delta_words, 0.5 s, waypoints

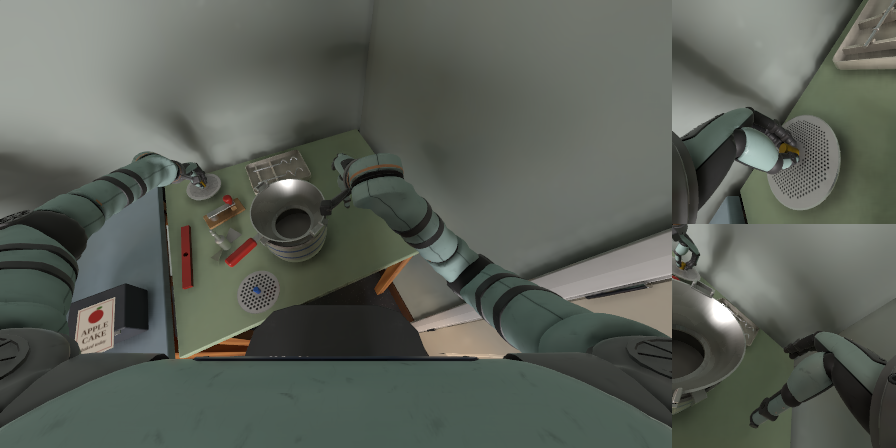R 13 406 333, -6 98 19, -26 -20 95, 81, tips 13 -10 103, 18 89 104, 3 90 105. L -461 605 500, 0 100 0, 13 0 -99, 7, tips 13 -30 104, 21 -48 105, 5 -50 105. Base. Camera 641, 0 87 49, 100 0 0

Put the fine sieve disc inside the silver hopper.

R near 1t500500500 L right 106 up 134 near 58 cw 21 close 7t502487496i499506497m500507497 B500500500
